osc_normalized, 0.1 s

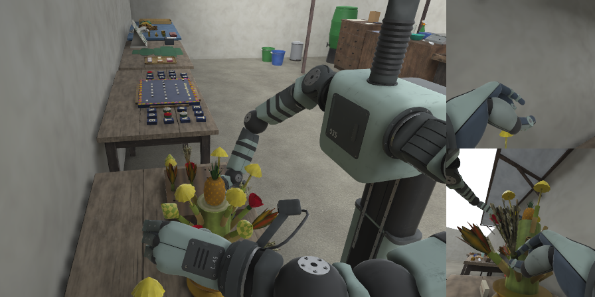R 389 -93 885, -16 95 -28, 52 32 79, 1, tips 13 29 104, 13 49 105, 6 37 53, -9 36 47. L 610 293 1213, 27 -82 -50, -87 2 -50, 16, tips 13 -19 104, 13 -59 105, 6 -36 62, -9 -33 55. Base. Camera 626 618 1513, -25 -85 -47, -96 26 3

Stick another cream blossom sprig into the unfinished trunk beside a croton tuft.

[0.002, 0.004, -0.003, 0.000, 0.000, 0.000, 0.99, -0.003, -0.022, 0.006, -0.003, 0.022, 0.006, 0.000, 0.000, 0.000, 0.000, 0.000, 0.000, 0.000, 0.000, 0.000, 0.000, 0.000, 0.000, 0.60, 0.000, 0.000, 0.000, 0.000, 0.000, 0.000, 0.000, 0.000, 0.000, 0.000, 0.000, 0.000, 0.000, 0.000, 0.000]
